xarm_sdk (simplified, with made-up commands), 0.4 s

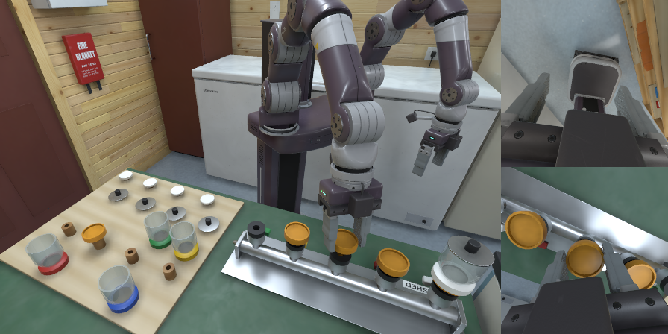R 490 -349 147, 18 -7 -98, -35 -94 0, 50. L 392 134 95, 0 0 -100, 0 -100 0, 94. Base. Camera 695 -672 537, -72 42 -54, 51 86 -2
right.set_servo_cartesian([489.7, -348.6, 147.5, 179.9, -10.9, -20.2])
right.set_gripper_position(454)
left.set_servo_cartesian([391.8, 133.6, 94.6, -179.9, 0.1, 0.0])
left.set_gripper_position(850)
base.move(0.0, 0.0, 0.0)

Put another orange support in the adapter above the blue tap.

right.set_servo_cartesian([489.3, -348.4, 131.3, 179.9, -10.9, -20.2])
right.set_gripper_position(363)
base.move(0.1, 0.1, 0.0)
